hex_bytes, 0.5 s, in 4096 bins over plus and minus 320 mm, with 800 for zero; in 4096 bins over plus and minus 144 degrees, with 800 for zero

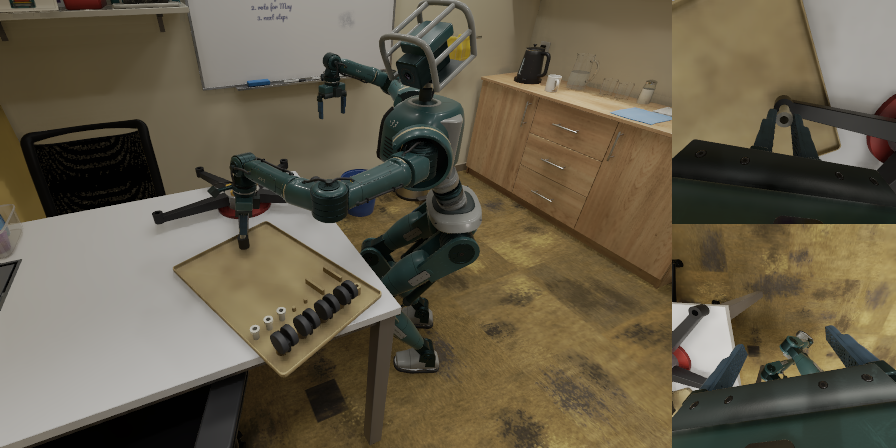R -21 501 1601, -1 100 0, 77 1 63, 110. L -286 638 928, -15 99 -3, -20 0 98, 22. Base. Camera 733, 0 56 83, 100 1 0

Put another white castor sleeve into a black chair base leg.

80080080080080080000082580181D8007867FFDB1800800800
